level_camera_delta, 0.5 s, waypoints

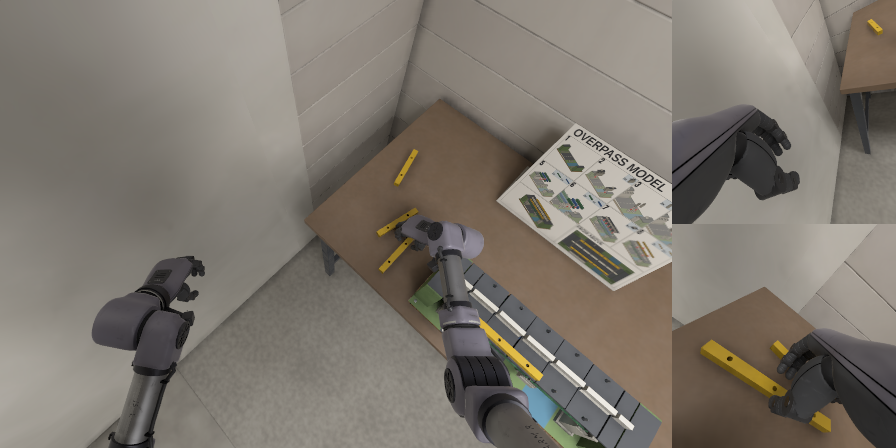R 218 895 290, 0 100 0, -72 0 70, 32, tips 15 23 124, 23 70 125, 5 71 125, -11 40 66, -27 37 59. L -331 727 134, 0 100 -1, 0 -1 -100, 32, tips 15 -23 124, 23 -70 125, 5 -70 125, -11 -40 66, -27 -37 59. Base. Head 0 69. Camera 935, 0 93 36, 100 0 0

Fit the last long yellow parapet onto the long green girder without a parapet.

R499523500499500500499t500500500i500499500m500500500r500500500l500500500 L500500500500500500501t500501500i500500500r500500500l500499500 B500500500 E499500
